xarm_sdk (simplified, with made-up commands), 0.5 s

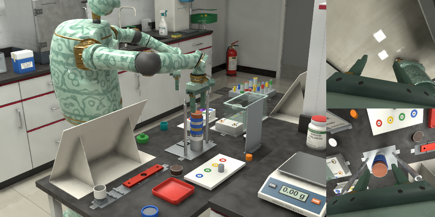R 515 -209 214, 0 0 -100, -65 -76 0, 61. L 432 581 68, 1 0 -100, -1 -100 0, 73. Base. Camera 411 -1768 794, -3 94 -35, 100 2 -3
right.set_servo_cartesian([514.9, -209.3, 213.8, -179.9, -0.1, -40.5])
right.set_gripper_position(468)
left.set_servo_cartesian([432.2, 580.6, 68.0, 179.9, -0.3, -0.7])
left.set_gripper_position(562)
base.move(0.0, 0.0, 0.0)

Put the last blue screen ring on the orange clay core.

right.set_servo_cartesian([516.0, -314.8, 238.6, -180.2, 0.2, -45.4])
right.set_gripper_position(499)
left.set_servo_cartesian([432.3, 580.2, 68.3, 180.0, -0.3, -0.7])
